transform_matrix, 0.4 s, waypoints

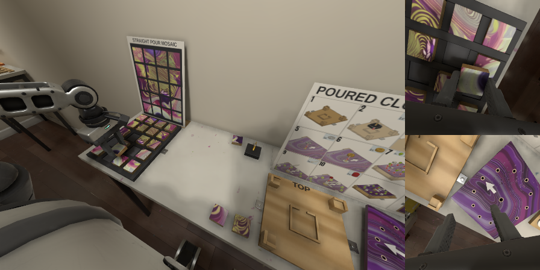R 296 -324 131, 0 0 -100, 69 -72 0, 58. L 272 448 64, 0 -1 -100, -99 -10 0, 41. Base. Head 25 44. Camera 114 35 434, 65 30 -69, 42 -91 0
right matrix: 0.722 0.692 0.000 0.296 0.692 -0.722 0.004 -0.324 0.003 -0.002 -1.000 0.131; gripper: 0.058
left matrix: 0.101 -0.995 0.001 0.272 -0.995 -0.101 -0.006 0.448 0.006 0.000 -1.000 0.064; gripper: 0.041
base: 0.000 0.000 0.000
head: 0.436 0.766

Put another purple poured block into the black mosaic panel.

right matrix: 0.721 0.693 -0.001 0.297 0.693 -0.721 0.003 -0.324 0.001 -0.003 -1.000 0.131
left matrix: -0.014 -1.000 0.000 0.254 -1.000 0.014 -0.001 0.490 0.001 0.000 -1.000 0.046; gripper: 0.031
head: 0.434 0.767
